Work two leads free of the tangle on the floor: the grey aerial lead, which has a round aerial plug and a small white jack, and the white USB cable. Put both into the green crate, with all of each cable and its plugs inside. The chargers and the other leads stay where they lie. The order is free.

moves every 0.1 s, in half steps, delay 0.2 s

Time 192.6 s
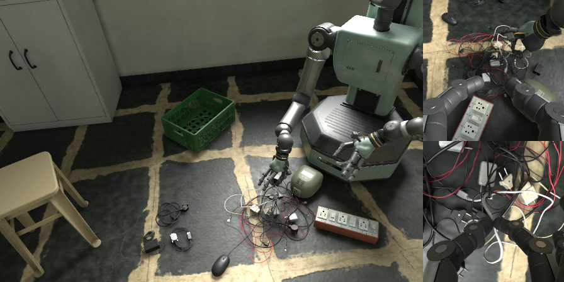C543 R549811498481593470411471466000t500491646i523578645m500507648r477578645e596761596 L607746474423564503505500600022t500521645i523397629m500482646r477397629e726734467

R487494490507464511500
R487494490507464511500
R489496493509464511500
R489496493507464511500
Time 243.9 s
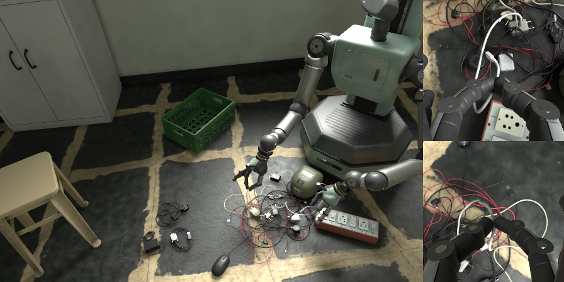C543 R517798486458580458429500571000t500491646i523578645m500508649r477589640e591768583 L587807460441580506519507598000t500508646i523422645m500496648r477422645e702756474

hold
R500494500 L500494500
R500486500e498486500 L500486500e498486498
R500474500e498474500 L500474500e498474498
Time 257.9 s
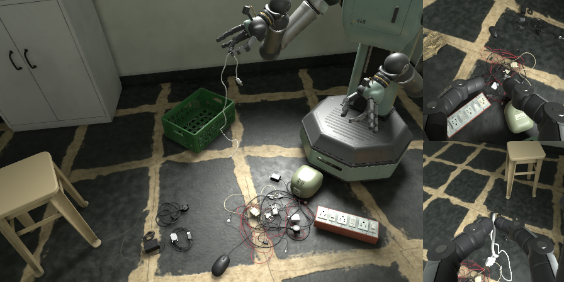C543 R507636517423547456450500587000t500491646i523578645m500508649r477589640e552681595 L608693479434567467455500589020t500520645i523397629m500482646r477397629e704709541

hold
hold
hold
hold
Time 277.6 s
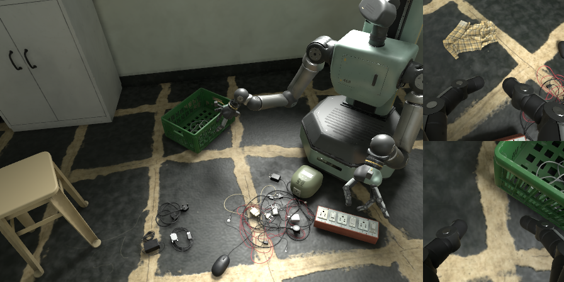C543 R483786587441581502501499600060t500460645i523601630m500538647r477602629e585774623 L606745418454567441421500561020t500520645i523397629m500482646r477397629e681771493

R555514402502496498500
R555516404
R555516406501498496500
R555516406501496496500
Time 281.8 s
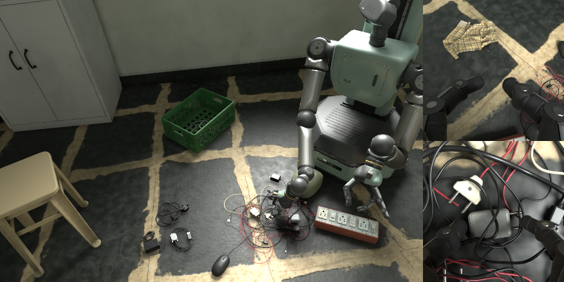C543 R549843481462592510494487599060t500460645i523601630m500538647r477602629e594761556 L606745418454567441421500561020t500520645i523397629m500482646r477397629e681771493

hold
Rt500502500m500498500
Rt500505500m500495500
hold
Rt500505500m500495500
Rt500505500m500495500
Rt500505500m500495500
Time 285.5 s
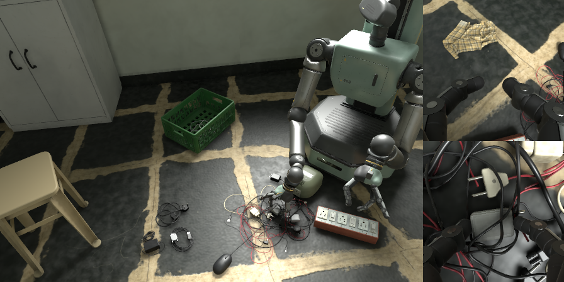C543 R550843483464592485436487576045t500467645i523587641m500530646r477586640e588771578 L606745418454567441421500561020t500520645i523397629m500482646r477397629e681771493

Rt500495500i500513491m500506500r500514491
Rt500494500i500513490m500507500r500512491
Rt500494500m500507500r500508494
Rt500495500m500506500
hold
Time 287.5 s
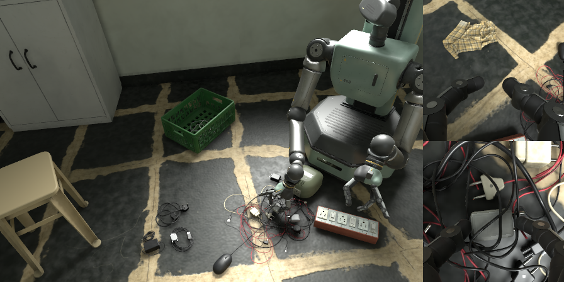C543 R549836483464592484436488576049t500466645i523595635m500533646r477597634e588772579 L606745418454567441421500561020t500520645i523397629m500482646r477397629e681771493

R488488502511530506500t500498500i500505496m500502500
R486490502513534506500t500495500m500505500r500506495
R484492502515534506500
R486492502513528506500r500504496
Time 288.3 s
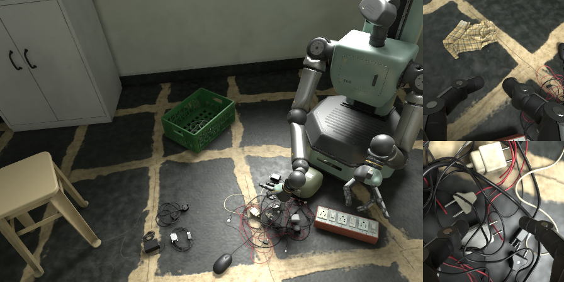C543 R544832484458590513468472590057t500462645i523603629m500537646r477601630e585762563 L606745418454567441421500561020t500520645i523397629m500482646r477397629e681771493

hold
R500498502
R502500502
R506512503
R508524503
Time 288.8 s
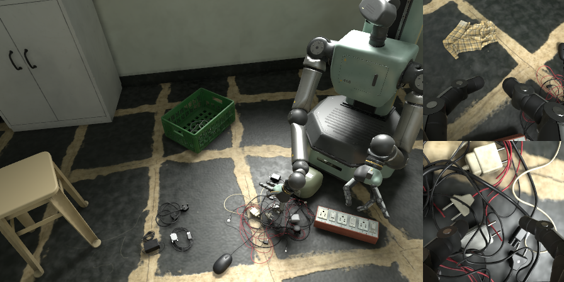C543 R544831484457589515470470591057t500462645i523603629m500537646r477603629e585761561 L606745418454567441421500561020t500520645i523397629m500482646r477397629e681771493

R508528503
R504526502
R502524502
R500522500
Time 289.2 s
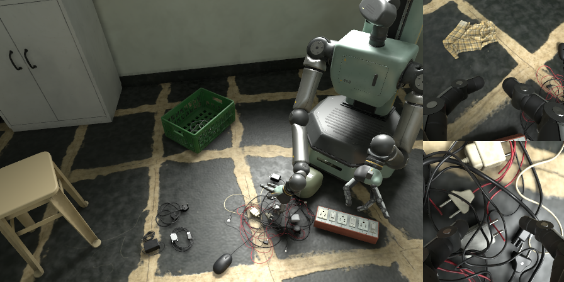C543 R545836485457589515470470591057t500462645i523603629m500537646r477603629e587761561 L606745418454567441421500561020t500520645i523397629m500482646r477397629e681771493

R498516498
R495508495
R493502493
R491500491
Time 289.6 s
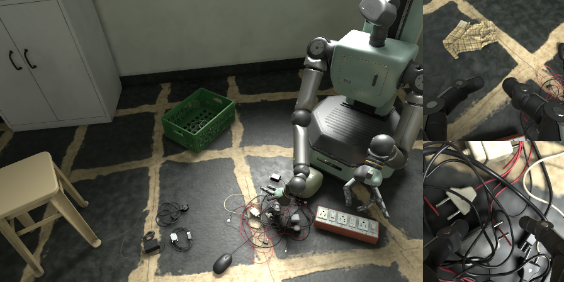C543 R545841485457589515470470591057t500462645i523603629m500537646r477603629e589761559 L606745418454567441421500561020t500520645i523397629m500482646r477397629e681771493

R491498493t500499500
R491498493
R491498491
R493498493t500498501
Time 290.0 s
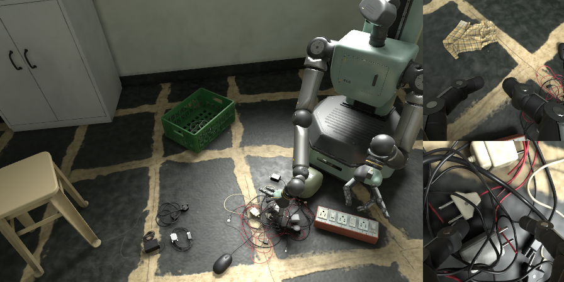C543 R544841483458589515470470591056t500463645i523603629m500537646r477603629e589759556 L606745418454567441421500561020t500520645i523397629m500482646r477397629e681771493

R495498495
hold
R500500502t500498500
Rt500498500
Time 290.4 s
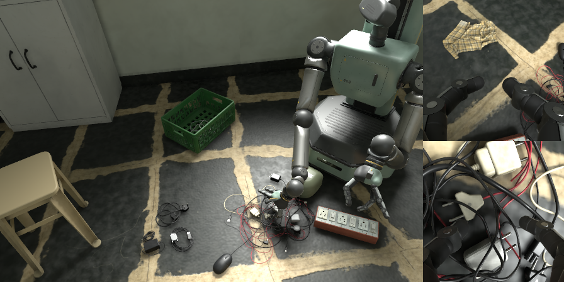C543 R542841481458589515470470591057t500462645i523603629m500537646r477603629e589756553 L606745418454567441421500561020t500520645i523397629m500482646r477397629e681771493

R500500502
R498500500t500498500
R494500497
R493500495
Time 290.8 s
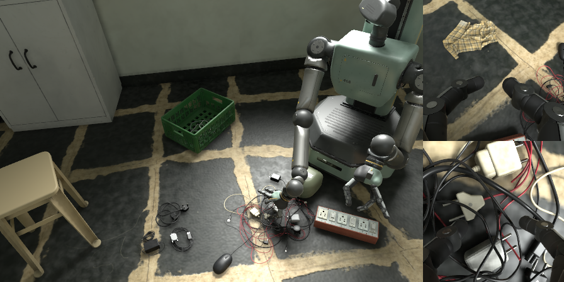C543 R542841481457589515470471591057t500462645i523603629m500537646r477603629e589756553 L606745418454567441421500561020t500520645i523397629m500482646r477397629e681771493

R493500495
R491498495
R492498497
R496500499t500497500
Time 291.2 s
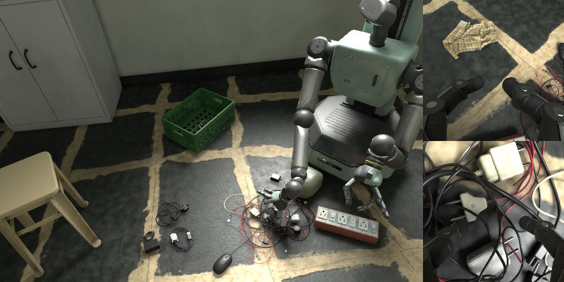C543 R541841480458589515470471591057t500462645i523603629m500537646r477603629e589754550 L606745418454567441421500561020t500520645i523397629m500482646r477397629e681771493

hold
hold
R501488504
R507474509t500496501
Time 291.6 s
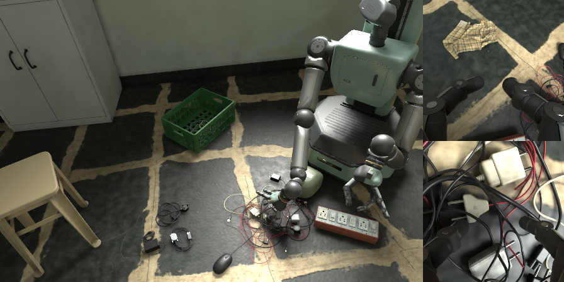C543 R540841480458589515470471591057t500462645i523603629m500537646r477603629e589753549 L606745418454567441421500561020t500520645i523397629m500482646r477397629e681771493

R509456509t500499500
R507442507t500501500
R503434510t500502500
R496432516498500500500
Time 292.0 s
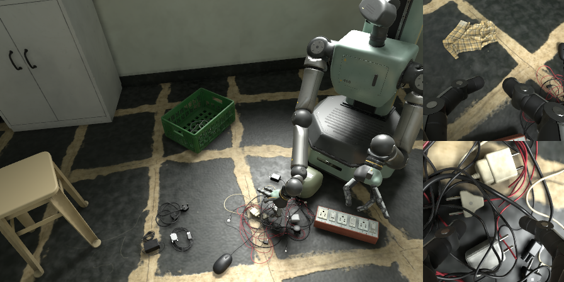C543 R541836481457589515470471591060t500459645i523603629m500537646r477603629e588757554 L606745418454567441421500561020t500520645i523397629m500482646r477397629e681771493

R488428529492496501500
R484426542485488504500
R479422556479484505500
R476422563479484503500
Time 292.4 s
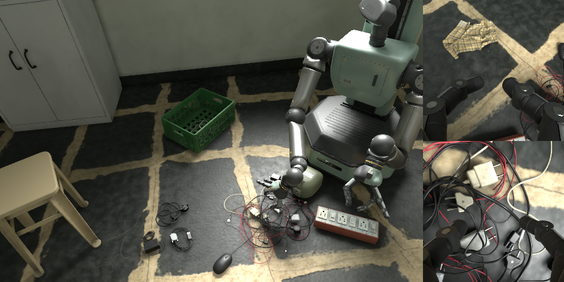C543 R540822484457589512469473591058t500461645i523603629m500537646r477603629e581761564 L606745418454567441421500561020t500520645i523397629m500482646r477397629e681771493

R471418567477484503500e477524614
R471418567477484505500e494524606
R471420567479484505500
R474424563479484505500
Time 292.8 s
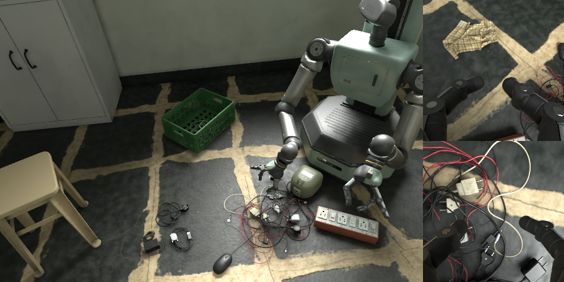C543 R535805497454588492458486590058t500461645i523603629m500537646r477603629e572767588 L606745418454567441421500561020t500520645i523397629m500482646r477397629e681771493

R477438550483486504500
R483458534487490504500
R489476519
hold
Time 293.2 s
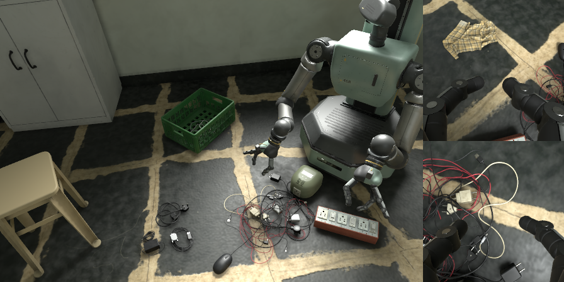C543 R530789509453584474448498585058t500461645i523603629m500537646r477603629e578773605 L606745418454567441421500561020t500520645i523397629m500482646r477397629e680771493

hold
hold
hold
hold
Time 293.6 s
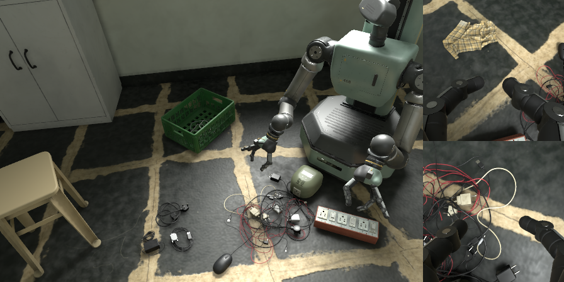C543 R529786512453583470446500584058t500461645i523603629m500537646r477603629e580774607 L606745418454567441421500561020t500520645i523397629m500482646r477397629e681771493

R502500500
hold
hold
hold
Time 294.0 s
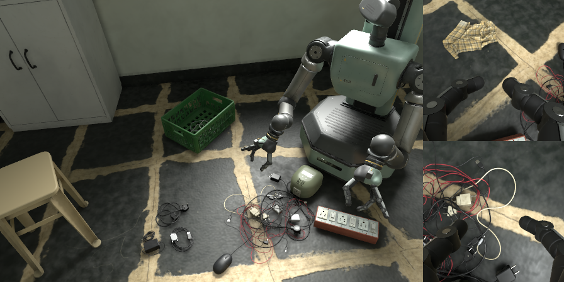C543 R529786512453583470446499584058t500461645i523603629m500537646r477603629e580774607 L606745418454567441421500561020t500520645i523397629m500482646r477397629e681771493

hold
hold
hold
hold
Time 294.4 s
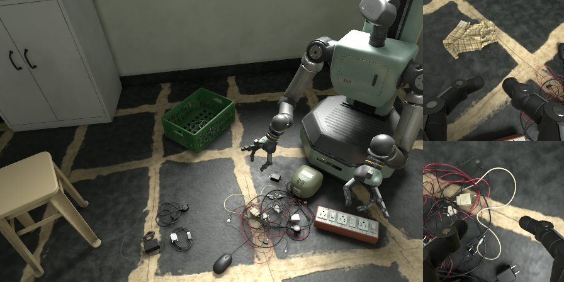C543 R529786512453583470446499584058t500461645i523603629m500537646r477603629e580774607 L606745418454567441421500561020t500520645i523397629m500482646r477397629e681771493

done
